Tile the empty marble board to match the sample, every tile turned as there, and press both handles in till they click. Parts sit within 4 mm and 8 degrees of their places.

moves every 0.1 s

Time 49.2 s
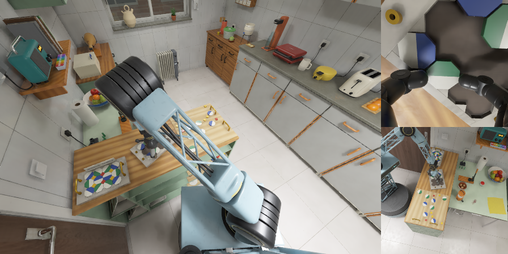C551 R440721370500600500494500600045t500463660i530610668m500532660r470610668e468552318

Rt500500499i500512491r500511492
Ri500509493m500502501r500509493
hold
Ri500503498r500504497
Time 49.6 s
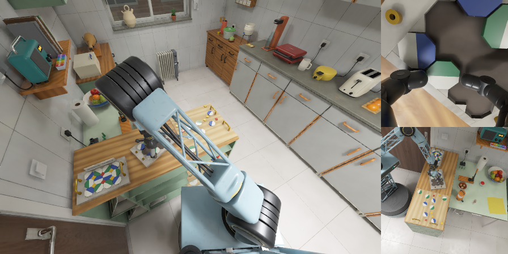C551 R440721370500600500494500600048t500463659i530623659m500535661r470622659e468552318

hold
Ri500501499r500502498
Ri500501499
R501495500
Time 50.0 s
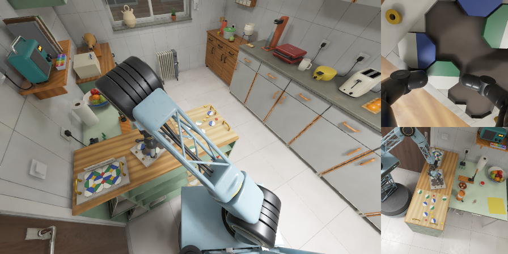C551 R440721370500600500494500600048t500463659i530623659m500535661r470624657e468552318

R502489500t500498503i500503497m500502503
R506483504
R512481510
R521483519500501500500t500499501i500503497
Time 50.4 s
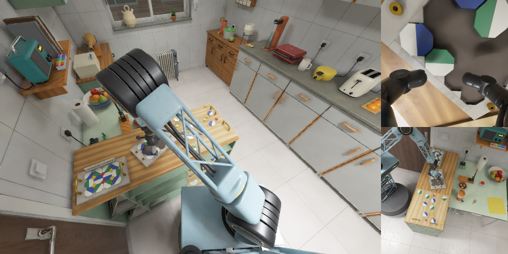C551 R444714373500600500494500600053t500461661i530622659m500537664r470625657e472548317

R531488526e516492511
R539494533500501500500e519496519
R545498537500502500500
R548500539500502500500
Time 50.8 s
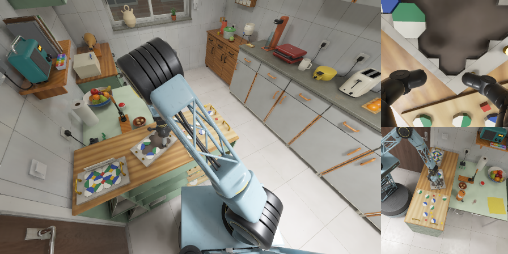C551 R462712387500600500496500600053t500461662i530622659m500537664r470625657e480545326

R547500539500502500500
R547500539500502499500
R547500539500502499500
R547500539500502500500
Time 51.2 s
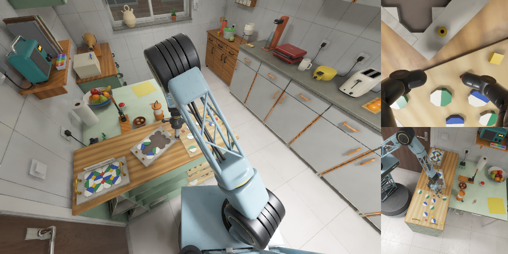C551 R479712402500600499498501600053t500461662i530622659m500537664r470625657e491547338

R547499539501502500500
R547499539501502500500
R546501539500502500500
R547507539500502500500e522515527
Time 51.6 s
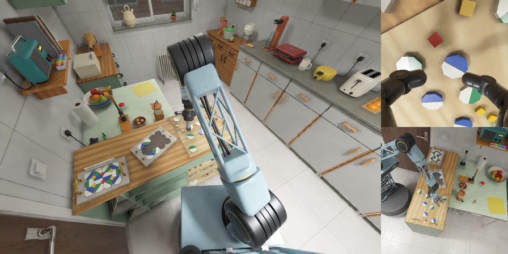C551 R502712422500600499502501600053t500461662i530622659m500537664r470625657e503550350

R545513537501502500500
R538516531501502500500
R531514525
R521510517501501500500
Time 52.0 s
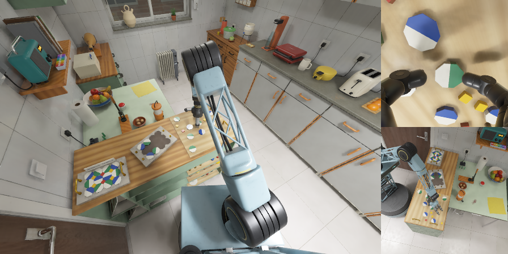C551 R517719434500600500504500600053t500461662i530622659m500537664r470625657e511559361

R512507510
R505503504
hold
hold
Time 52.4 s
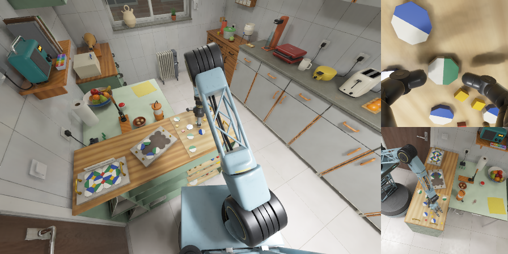C551 R519720436500600500504500600053t500461662i530622659m500537664r470625657e513561363

hold
hold
R500503500500501500500
R500507500
R500508501
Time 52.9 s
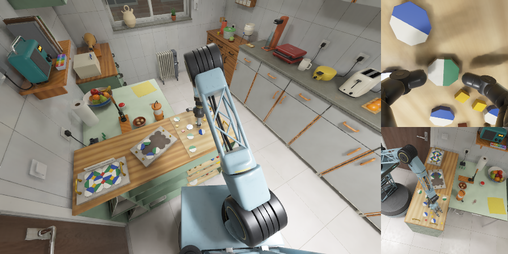C551 R519721436500600500505500600053t500461662i530622659m500537664r470625657e513562364

R500506501
R501504500
hold
hold
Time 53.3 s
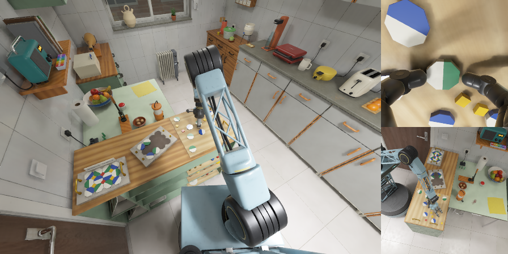C551 R520723436500600500505500600053t500461662i530622659m500537664r470625657e513563365

Rt500502497i500502498m500498497
Rt500506496m500495496
R500500500
Rt500503498i500503497m500496498
Rm500496499
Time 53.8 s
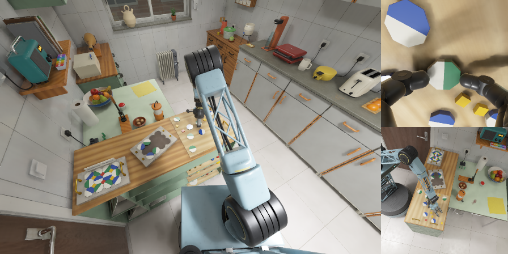C551 R520723436500600500505500600043t500466658i530621660m500533660r470625657e513563365

Rt500496503m500499500
Rt500499502i500501499m500497499r500496504
Ri500499501m500497499r500493506
Rt500501499i500498502m500496499r500493506
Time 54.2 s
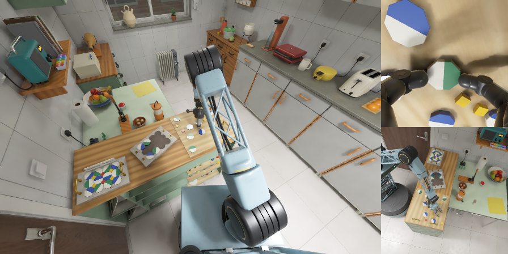C551 R520723436500600500505500600044t500464659i530620661m500531660r470624658e513563365

Ri500498502r500494505
Ri500497502r500494505
Rt500502499r500494504
Rr500497502
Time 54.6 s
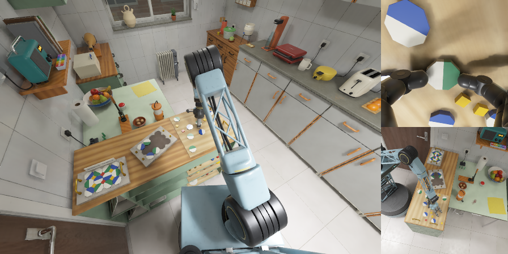C551 R520723436500600500505500600043t500463659i530614666m500530660r470615665e513563365

hold
Ri500504497r500497502
R500499500i500504497m500497499
R500496500r500496503
R499491499500499500500t500502499i500502498r500497502
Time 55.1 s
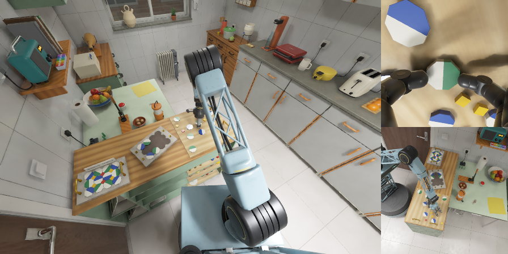C551 R519723436500600500505500600043t500464659i530613667m500530660r470610668e513563364

R494485496500496500500m500496499r500497501
R487482491500491500500
R476484483500483500500i500503498r500498501
R466488476499476499500
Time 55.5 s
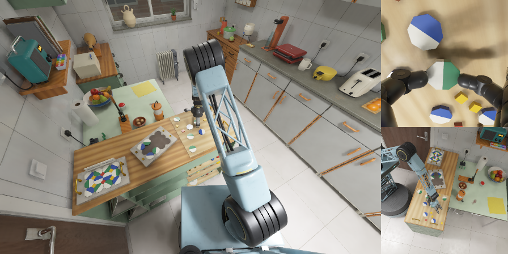C551 R516717433500600501495499600043t500464659i530609669m500530660r470607670e513556360

R457493470499469499500
R451498467500465500500
R449500465500463500500e485490484
R449500464499463500500e483492484
